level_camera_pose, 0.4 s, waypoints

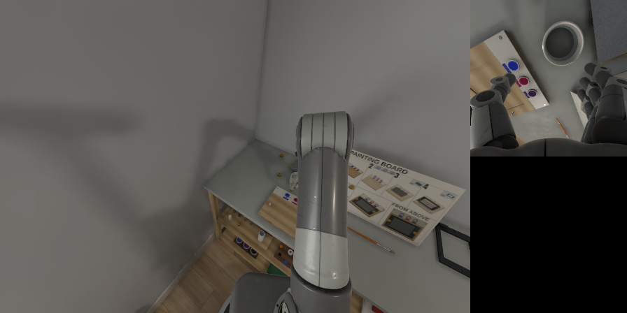R 371 715 568, 3 100 1, 89 -3 45, 127, tips 0 -77 177, 30 75 178, 0 73 179, -30 76 178. Base. Camera 807, 0 68 73, 100 0 0
R593679392503600501589497545127t500500500i500500500m500500500r500500500 B500500500

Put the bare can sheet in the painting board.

R615680426501600502564498576124t500504499i500497500m500499500r500496500
